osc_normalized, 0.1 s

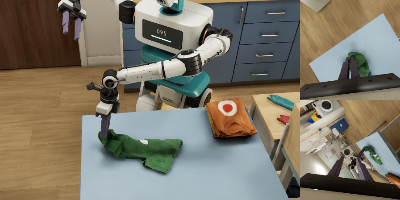R 346 -350 1161, 77 56 -31, -59 46 -66, 50. L 583 -13 920, 21 -3 -98, -95 -25 -20, 6. Base. Camera 1405 678 2037, -65 -38 -66, -51 86 2

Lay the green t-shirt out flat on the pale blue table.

[0.000, 0.000, 0.000, 0.000, 0.000, 0.000, 0.21, 0.014, -0.040, -0.053, 0.000, 0.000, 0.000, 0.88, 0.000, 0.000, 0.000]
